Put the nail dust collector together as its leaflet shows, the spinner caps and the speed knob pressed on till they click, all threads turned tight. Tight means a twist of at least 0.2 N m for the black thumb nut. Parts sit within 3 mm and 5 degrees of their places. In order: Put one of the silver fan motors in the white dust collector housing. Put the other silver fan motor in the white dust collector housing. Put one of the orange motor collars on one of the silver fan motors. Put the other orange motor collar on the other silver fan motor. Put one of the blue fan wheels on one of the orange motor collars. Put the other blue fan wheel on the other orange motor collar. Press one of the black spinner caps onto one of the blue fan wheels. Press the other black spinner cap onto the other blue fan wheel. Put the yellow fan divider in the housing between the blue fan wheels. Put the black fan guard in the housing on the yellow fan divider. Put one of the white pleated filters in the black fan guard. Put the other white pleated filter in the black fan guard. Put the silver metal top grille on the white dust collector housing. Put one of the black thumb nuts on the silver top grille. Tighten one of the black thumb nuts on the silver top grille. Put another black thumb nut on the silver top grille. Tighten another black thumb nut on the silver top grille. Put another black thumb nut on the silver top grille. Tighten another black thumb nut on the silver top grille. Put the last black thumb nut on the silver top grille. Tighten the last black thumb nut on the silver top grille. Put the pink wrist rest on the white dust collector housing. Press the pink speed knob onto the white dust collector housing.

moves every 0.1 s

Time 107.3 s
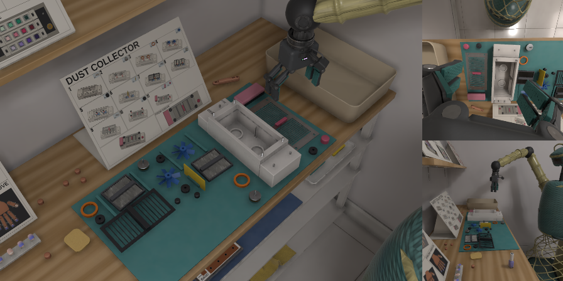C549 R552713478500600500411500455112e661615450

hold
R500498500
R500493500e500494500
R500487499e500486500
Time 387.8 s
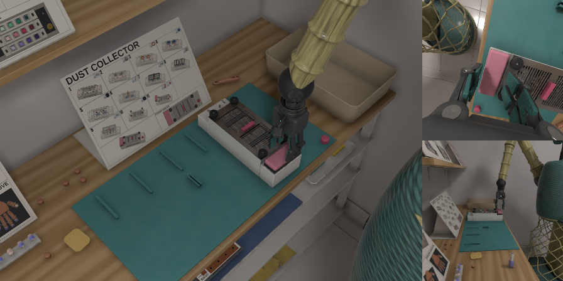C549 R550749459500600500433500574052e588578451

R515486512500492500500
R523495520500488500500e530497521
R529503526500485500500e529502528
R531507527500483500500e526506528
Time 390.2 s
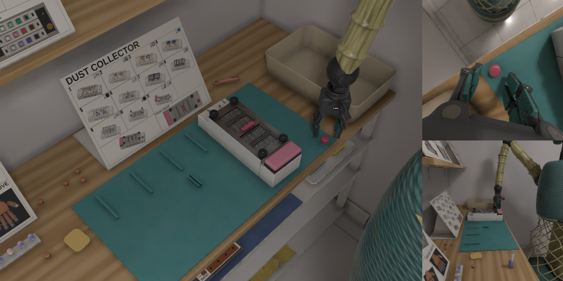C549 R587769492500600499400500507052e611593485

hold
hold
R500506499500500500489
R500513499
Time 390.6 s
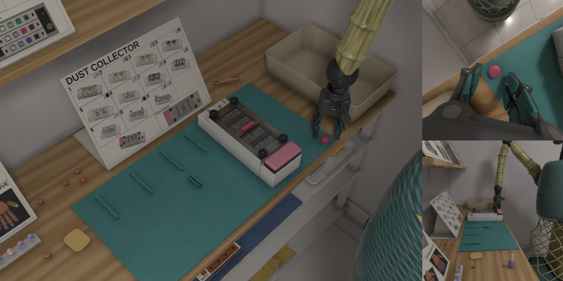C549 R587770492500600499400500507046e609593485

R499513499
R499509500
R501505500
hold
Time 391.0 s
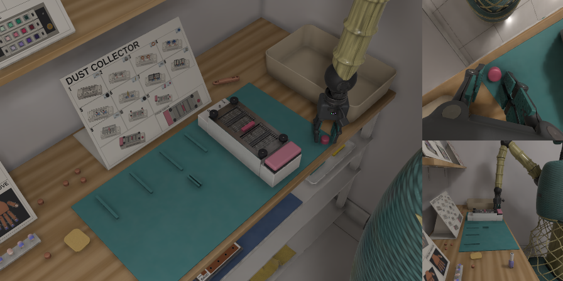C549 R587774492500600499400500507041e602597486

hold
R500499499
hold
hold
hold
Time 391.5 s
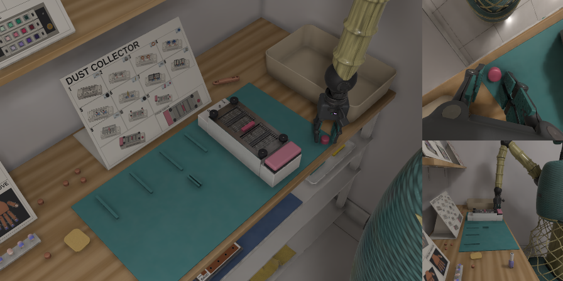C549 R587774492500600499400500507041e602597485

R501500500
hold
hold
hold
R500499499500500500460
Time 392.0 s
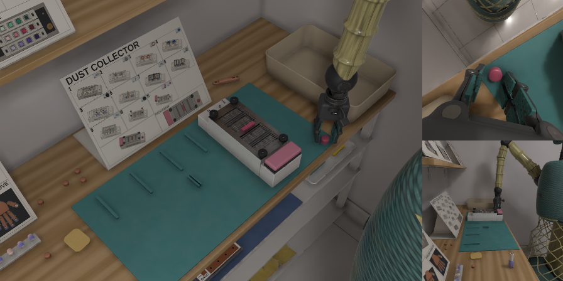C549 R587774492500600499400500507041e602597485

hold
R500500500
hold
hold
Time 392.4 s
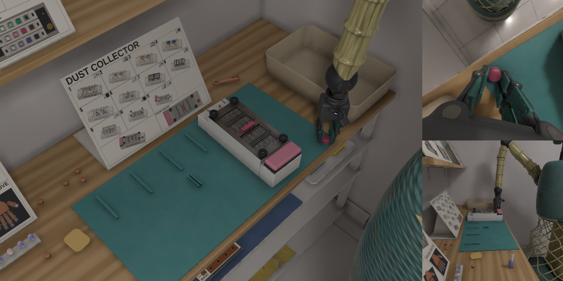C549 R587774492500600499400500507024e602597485

hold
R498489500500499500500
R494479501500498500500e537486502
R484474504500495500500e546489507
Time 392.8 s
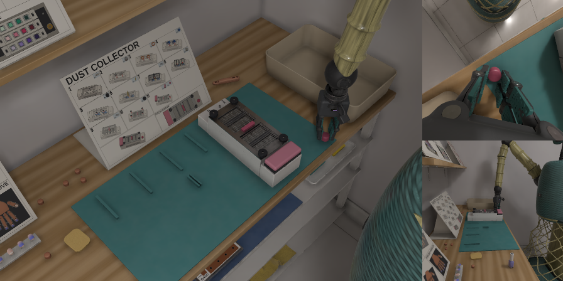C549 R587771492500600499400500506024e609593485

R471476509500493500500e543496511
R458479513500490500500e533505514
R451483515500488500500e520512516
R448484515500486500500e509515516
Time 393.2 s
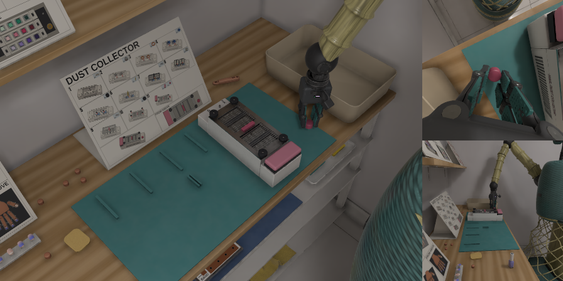C549 R570760497501600500400501491024e623595491

R448485515500485501500e502516515
R447485516500485501500e496517514
R447486516500484501500e492518513
R448486516500484501500e488518512
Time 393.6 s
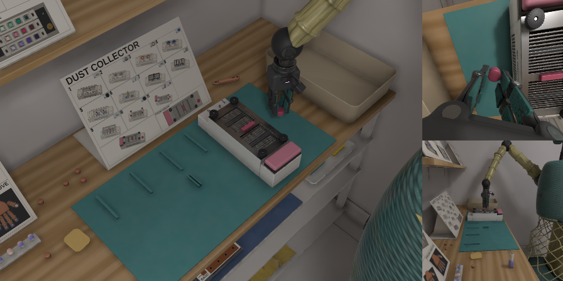C549 R547754504501600499405501468024e622602497

R448486515500484501500e485517510
R448485515500485501500e482517509
R448485515501486501500e479518507
R448486516501487501500e476518505
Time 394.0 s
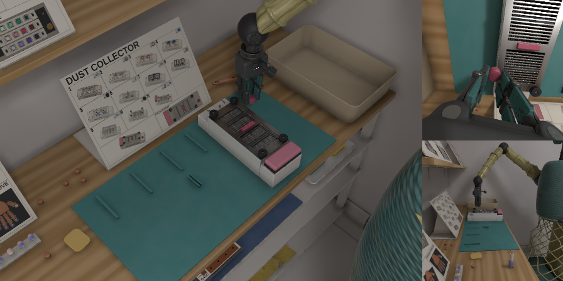C549 R527748510501600499414500450024e614610501

R451489515500488500500e474518504
R458495512500490500500e475517503
R468503509501493501500e478516502
R481515505501496501500
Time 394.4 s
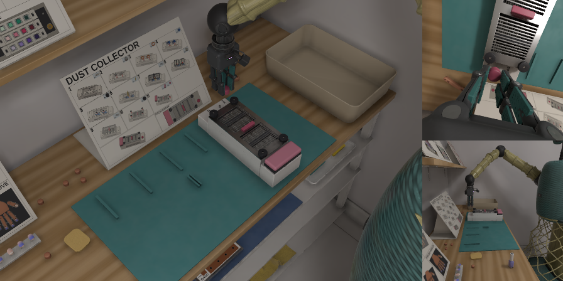C549 R506746516501600499424500435024e603617502

R492524503
R498528501500499501500
R500524500
R501515500
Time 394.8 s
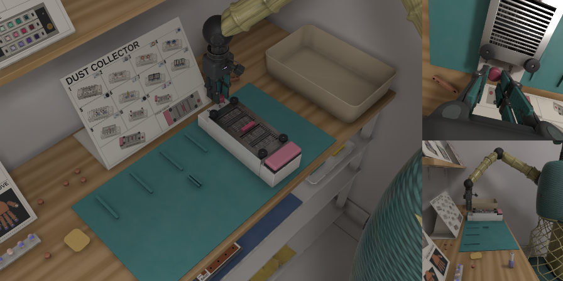C549 R504756517501600499425500434024e598623504

R500506500
hold
R500500499
hold
hold
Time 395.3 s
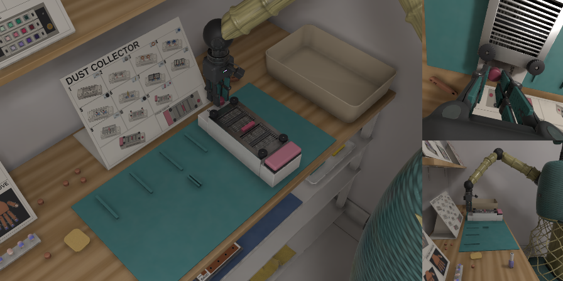C549 R504758517500600499425500434024e597624504

R499502499
R499504498e499504502
R499505498e499504502
R500505499e498503501
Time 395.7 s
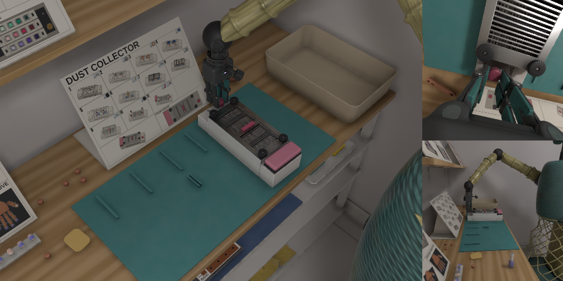C549 R504760517500600499425500434024e597625504

R500505500e498503501
R500505500e498503501
R500505500e497504501
R500505500
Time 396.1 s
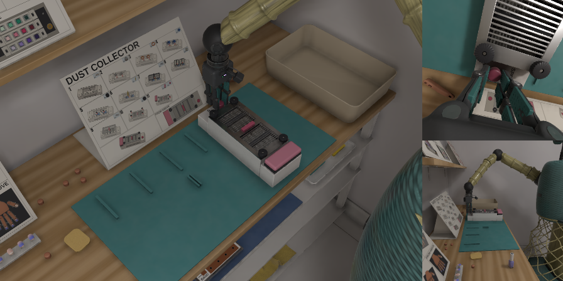C549 R504762517500600499425500434024e596627505

hold
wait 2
R500503500
R500505500
R500508500
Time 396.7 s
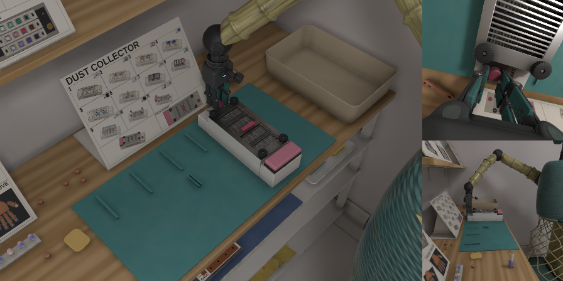C549 R504762517500600499425500434024e595627505

R500510500
hold
hold
R501505500
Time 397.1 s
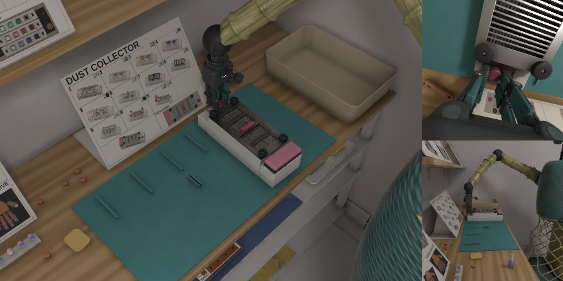C549 R504763517500600499425500434024e595628505

R501501500
R501497500
R500495500
R500494500
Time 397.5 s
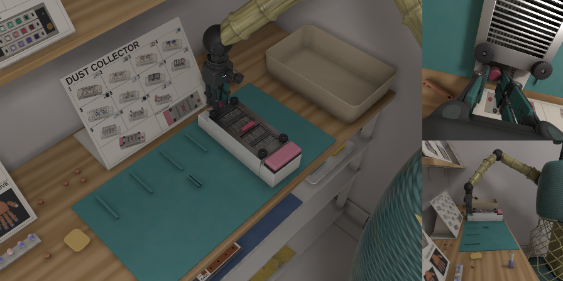C549 R504763517500600499425500434024e595627505

hold
hold
hold
R500497500500500500536
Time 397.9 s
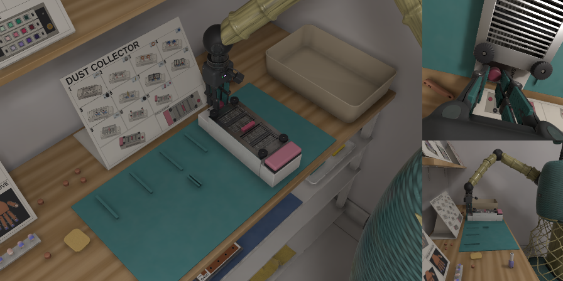C549 R504762517500600499425500434024e595626505

R500498500
hold
R500498499
R500490499
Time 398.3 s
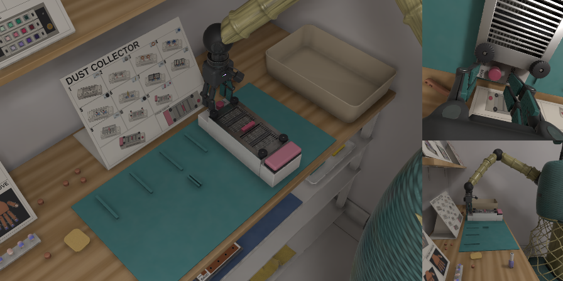C549 R504761517500600499425500434061e596626504

R500479499e508490498
R500467499e512485497
R501460499e514482495
R501458500e515481494
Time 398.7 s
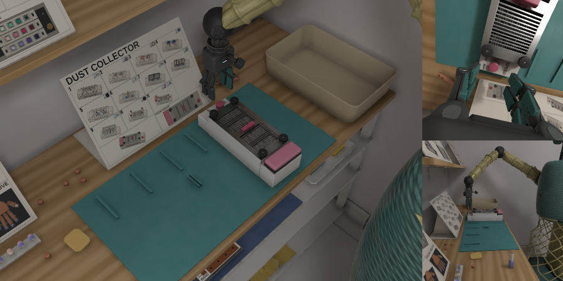C549 R504746517500600499425499434061e601620503

R500461499e513483494
R499468499e509486495
R499477500e506490496
R500489500e503496498
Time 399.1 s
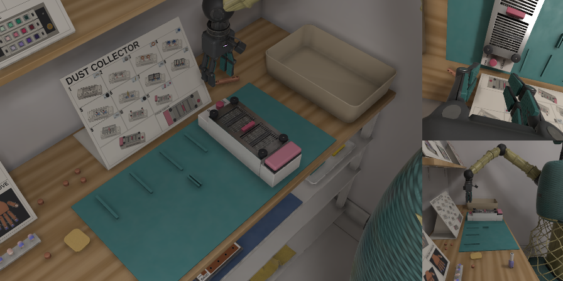C549 R504734517500600499425500434061e605613501

R500496500e501499500
hold
hold
hold
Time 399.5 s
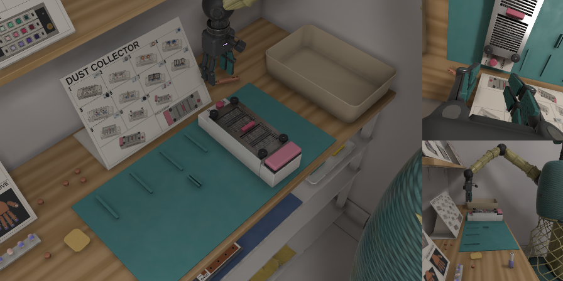C549 R504734517500600499425500434061e606613501

hold
hold
hold
hold
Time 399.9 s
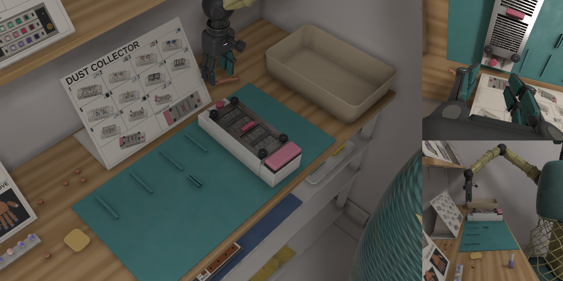C549 R504734517500600499425500434061e606613501

hold
hold
hold
hold
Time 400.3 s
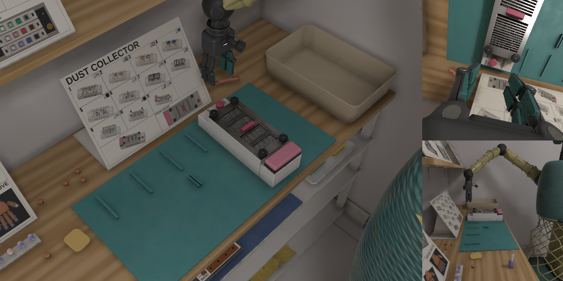C549 R504734517500600499425500434061e606613501

done
